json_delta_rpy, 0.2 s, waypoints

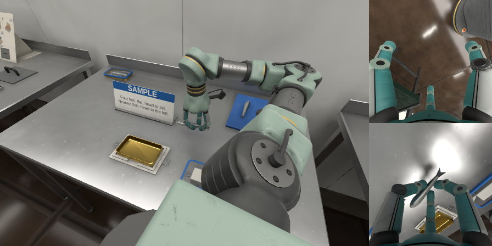R 231 -499 69, -9 -2 -100, -20 98 0, 16, tips 0 -17 146, 14 8 145, -13 8 146. L 164 586 233, 0 0 -100, 0 -100 0, 142, tips 0 82 147, 71 -41 147, -71 -41 147. Base. Head -62 44. Camera 62 -73 523, 34 -64 -69, -88 -47 0

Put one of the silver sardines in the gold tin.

{"right": {"position": {"x": 38.5, "y": 54.6, "z": 3.6}, "rotation": {"roll": 0.2, "pitch": 0.7, "yaw": -0.5}, "grip": 0.01, "thumb": {"thumb_x": 0.0, "thumb_y": 5.2, "thumb_z": -2.1}, "index": {"index_x": -0.2, "index_y": -3.1, "index_z": -0.8}, "middle": {"middle_x": 0.2, "middle_y": -3.8, "middle_z": -1.0}}, "left": {"position": {"x": -0.1, "y": 0.1, "z": -0.1}, "rotation": {"roll": -0.1, "pitch": 0.0, "yaw": 0.0}}, "base": {"forward": 0.1, "left": -0.1, "turn_left": 0.0}, "head": {"pan": 0.1, "tilt": 0.0}}
